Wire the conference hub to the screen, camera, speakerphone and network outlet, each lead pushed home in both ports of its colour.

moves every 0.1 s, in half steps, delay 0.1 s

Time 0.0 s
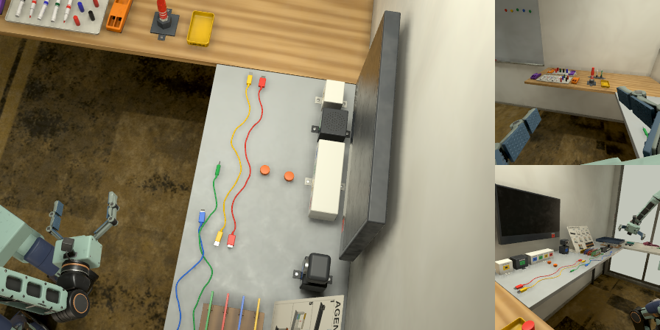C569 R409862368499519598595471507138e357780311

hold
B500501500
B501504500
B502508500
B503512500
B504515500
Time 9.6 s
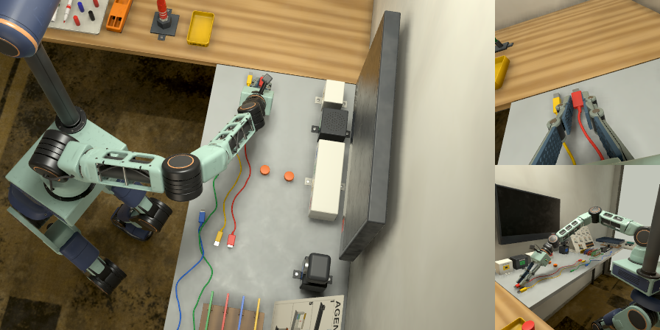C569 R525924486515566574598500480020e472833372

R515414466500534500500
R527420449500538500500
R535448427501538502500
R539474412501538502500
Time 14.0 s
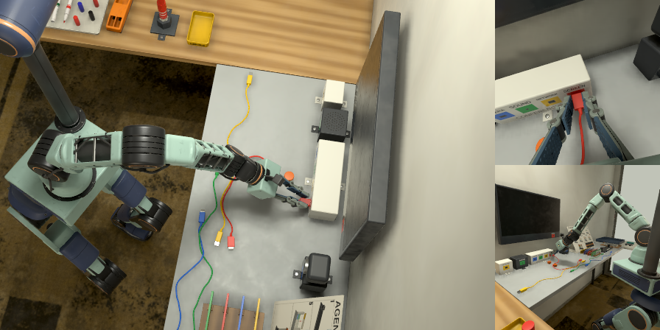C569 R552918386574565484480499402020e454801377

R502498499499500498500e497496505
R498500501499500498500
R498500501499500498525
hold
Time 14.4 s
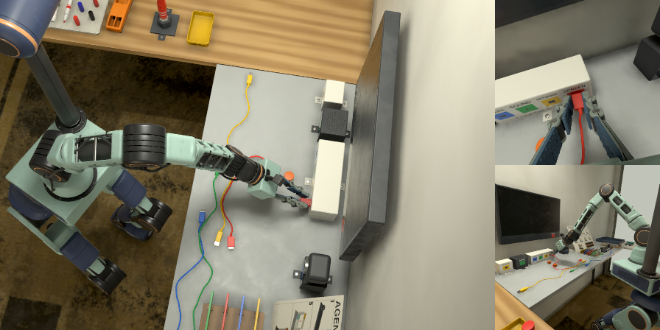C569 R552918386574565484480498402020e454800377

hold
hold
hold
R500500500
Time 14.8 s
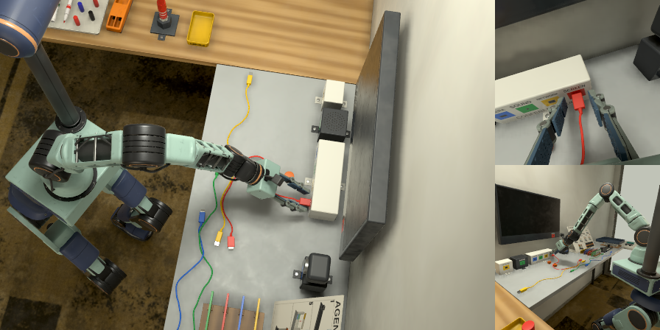C569 R551918386575565484480499402045e454800377

R498498501
R492490500500502500500
R484482503500508500500
R476470503500518500503
R467464501500528500500
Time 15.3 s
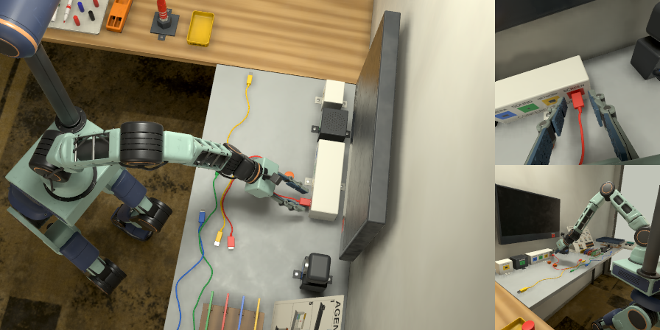C569 R549915386574565482478499403045e452798379

R458464500500534500500
R451466496500536500500
R447472490500536500500
R444476485500538500504
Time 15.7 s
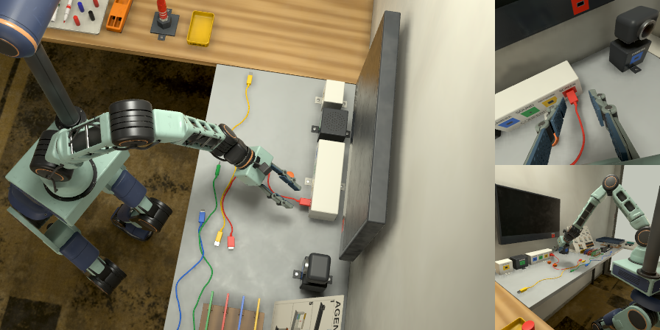C569 R541908386569564466456499410048e447792388

R445484483498538501500
R444488481498536501500
R443494477498536501500
R445498474499538498503
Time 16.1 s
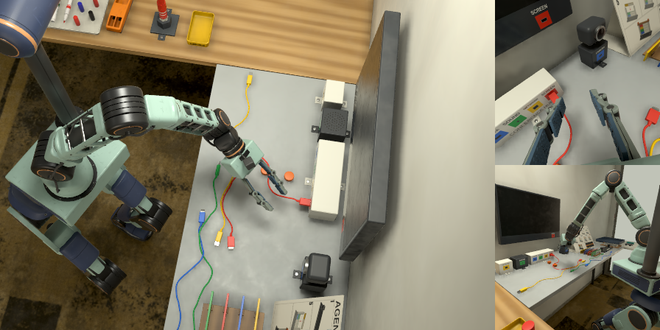C569 R529904383557564449434499425052e444789393

R447500476499536498500
R445500474498536501500
R444502472498538501500
R446508472498538501503
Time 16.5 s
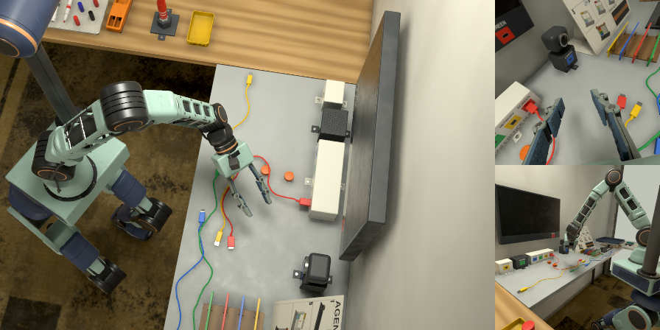C569 R517903377542563435416500446055e444788395

R450514473498536501500
R452522472500536500500
R461530472500536500500
R469538472498534501503
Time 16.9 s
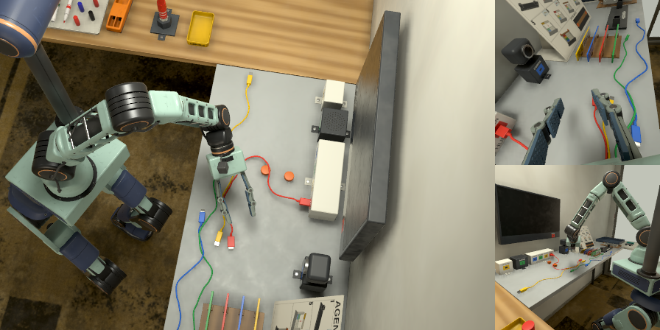C569 R506906371523562425404500471058e447791396

R479538477498530501500
R489536482498526501500
R496530487500516500500
R499524490500506500500
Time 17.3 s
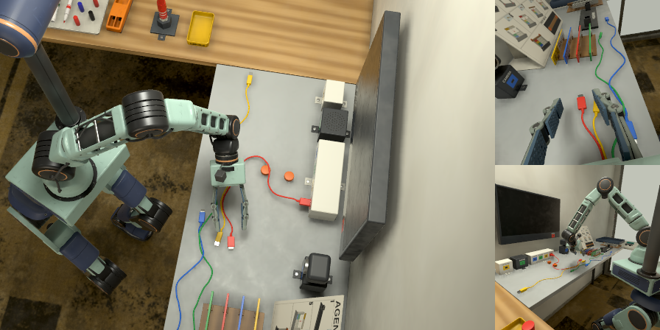C569 R501914366505562421400500494061e455799395

R498512494
hold
R500500500500500500500
hold
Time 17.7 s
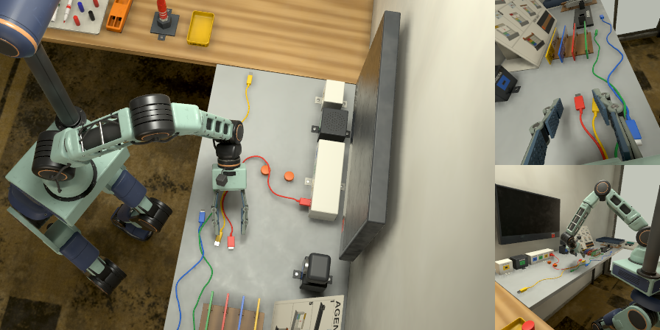C569 R500917365502561421400500497061e457801395

R500502500500500500478
R501514496
R503526489500500500466
R504536484
R502540487500500500484
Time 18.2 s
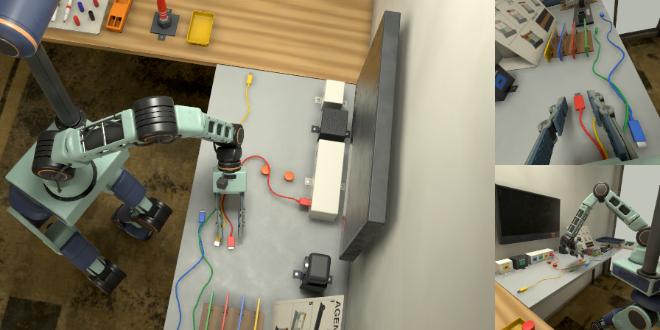C569 R501921363502561421400500497035e459803394

R502532491
R501518496
R499508498
hold
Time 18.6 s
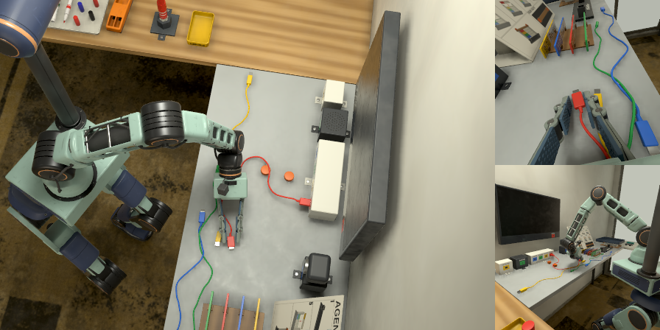C569 R501927361502561421400500497026e462808394

hold
R500502500502500499490
R500502500502500499490
R500502500500500500475
hold
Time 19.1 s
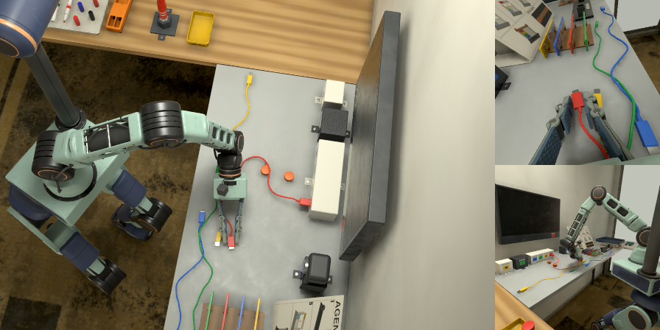C569 R501927361502562421400500497021e462808394

hold
hold
hold
hold
R502488499500498500500
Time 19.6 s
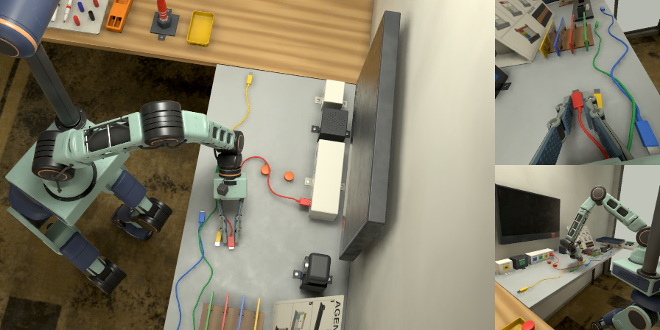C569 R501927361502561421400500497020e462808394

R504472501500494500500
R508450500500482500500
R512438499500470500500
R516432499500466500500
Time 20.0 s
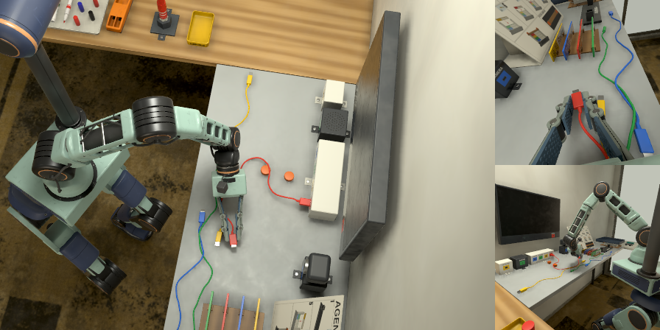C569 R502919361510561422401500487020e458802394

R523430500500464500500
R529432500500464500500
R535436500500464500500
R544440500498464499500
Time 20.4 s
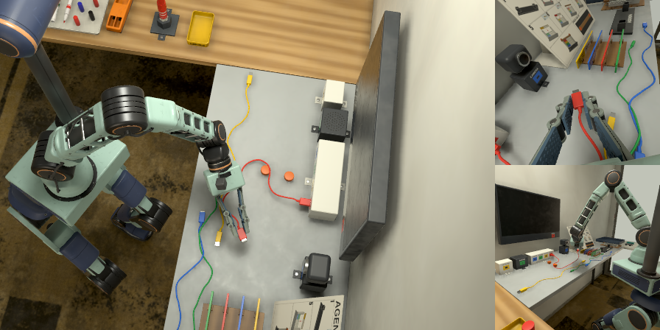C569 R508904361531562428408500461020e444789393

R551446498498464499500
R558452498500462500500
R560456499502462499500
R565458500499462498500
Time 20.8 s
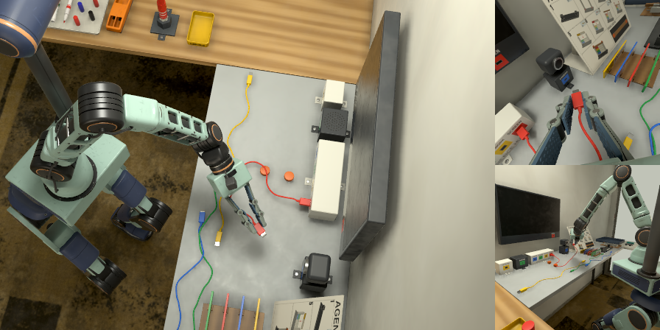C569 R519893361550561439423499437020e433782390

R566464499499464498500
R568466499499462498500
R568466497499462498500
R568468499502462499500
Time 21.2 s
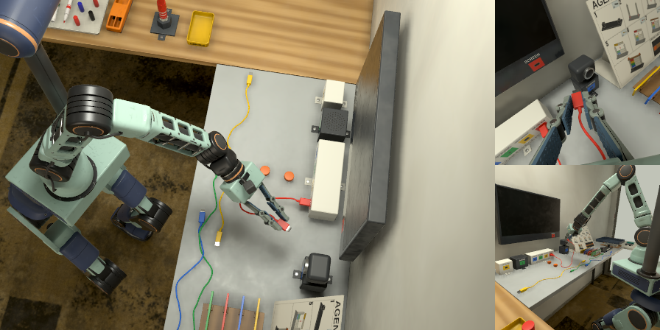C569 R533885361565561454443499418020e428779387

R571472500502462499500
R570480498499462498500
R570486496499464498500
R565496494501468498500
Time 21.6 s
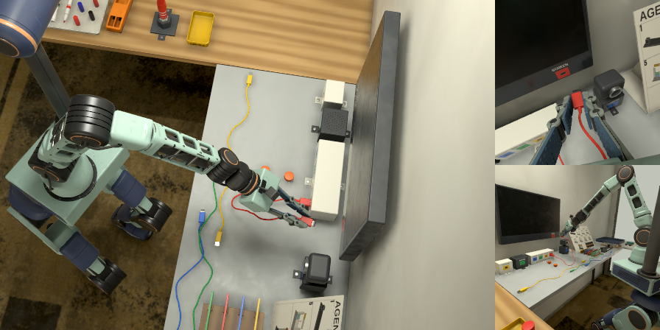C569 R548880360575561474468499405020e429780382

R553502495501474498500
R538504495501484498500
R526504497500494500500
R514504498
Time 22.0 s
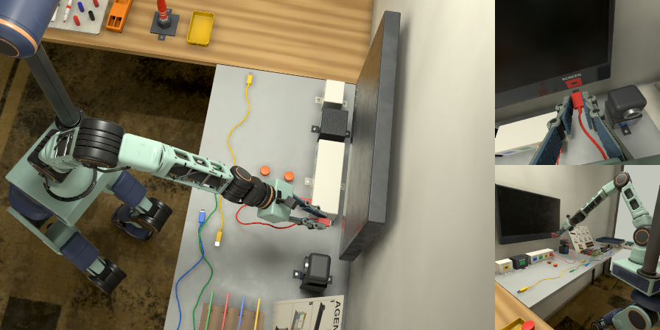C569 R558881359578561487484500401020e433785372

hold
hold
hold
R505504503
